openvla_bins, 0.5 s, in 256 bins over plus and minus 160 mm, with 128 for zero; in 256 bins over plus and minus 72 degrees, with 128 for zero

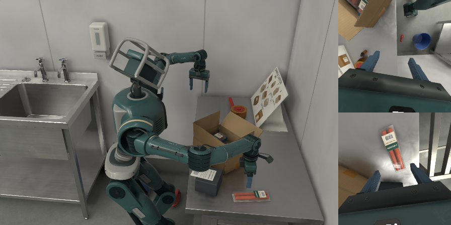R 366 308 1522, 3 86 52, -10 52 -85, 83. L 174 -139 1929, 0 85 52, -92 -20 33, 80. Base. Camera 1174, -2 -86 -52

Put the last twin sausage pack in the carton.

133 143 134 128 123 125 193 128 128 128 128 128 128 185 128 128 128
